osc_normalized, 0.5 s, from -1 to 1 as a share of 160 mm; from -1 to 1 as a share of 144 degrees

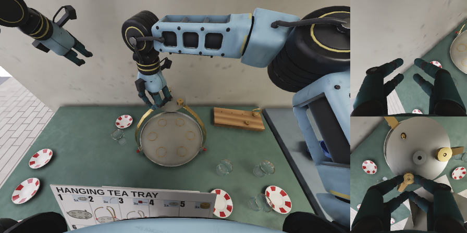R 444 69 300, 0 -1 -100, -58 -82 1, 16, tips 19 -16 130, 19 17 130, -19 5 127, -19 -5 127. L 579 327 409, 64 0 -77, -54 -71 -45, 21, tips 19 18 131, 19 -18 131, -19 -18 131, -19 18 131. Base. Head 0 52. Camera 129 2 632, 61 0 -79, 0 -100 0

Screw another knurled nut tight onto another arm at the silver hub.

[0.032, 0.030, 0.001, 0.002, -0.001, -0.147, 0.98, 0.000, 0.000, 0.000, 0.000, 0.000, 0.000, 0.000, 0.000, 0.000, 0.000, 0.000, 0.000, 0.000, 0.000, 0.000, 0.000, 0.000, 0.000, 0.63, 0.000, 0.000, 0.000, 0.000, 0.000, 0.000, 0.000, 0.000, 0.000, 0.000, 0.000, 0.000, 0.000, 0.000, 0.000, 0.000, 0.000]
